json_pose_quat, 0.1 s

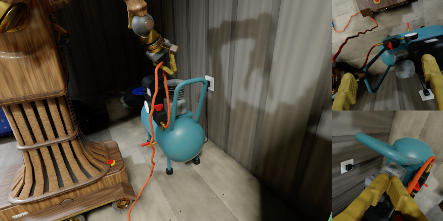R 516 -184 618, 52 21 -83, -85 0 -53, 0. L 427 -59 789, 0 0 -100, 0 100 0, 100. Camera 200 -886 798, 33 84 -42, 91 -40 -8
{"right": {"position": [0.516, -0.184, 0.618], "rotation": [0.268, -0.695, 0.655, -0.124], "gripper": 0.000}, "left": {"position": [0.427, -0.059, 0.789], "rotation": [0.000, 0.000, -1.000, -0.001], "gripper": 0.100}}

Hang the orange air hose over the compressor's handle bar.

{"right": {"position": [0.541, -0.180, 0.620], "rotation": [0.247, -0.699, 0.663, -0.104]}, "left": {"position": [0.427, -0.059, 0.790]}}
